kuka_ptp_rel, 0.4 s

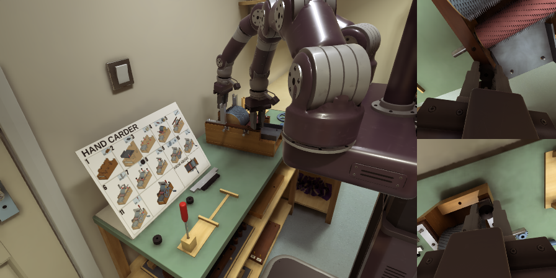R joints 14 65 8 63 0 35 -9, 594 -325 148, 14 -3 -99, -9 -100 2, 23. L joints -54 53 29 57 -1 40 20, 354 -211 141, 1 0 -100, -57 -82 -1, 25. Torso joints 820. Base. Camera -3 625 581, 52 -70 -48, -83 -56 -7

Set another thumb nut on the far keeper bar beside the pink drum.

R: PTP_REL {A1 -0.12, A2 2.48, A3 -1.45, A4 -3.25, A5 -0.10, A6 2.22, A7 0.44}
R: GRIP(38.3)
L: PTP_REL {A1 0.30, A2 2.51, A3 -1.75, A4 -2.55, A5 0.03, A6 1.79, A7 -0.55}
L: GRIP(39.7)
